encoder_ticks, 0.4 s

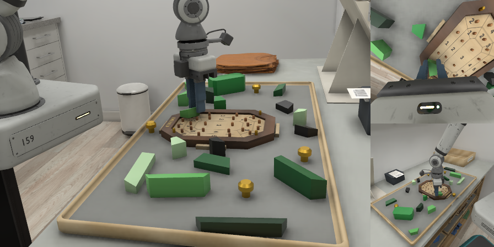R joints -38 28 125 -1 27 -24, 396 260 53, 1 0 -100, 88 -47 1, 21. Torso joints 505. Camera 832 -497 340, -50 79 -35, 86 51 -7
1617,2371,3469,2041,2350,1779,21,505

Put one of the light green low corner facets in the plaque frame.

1617,2381,3468,2042,2341,1778,36,505
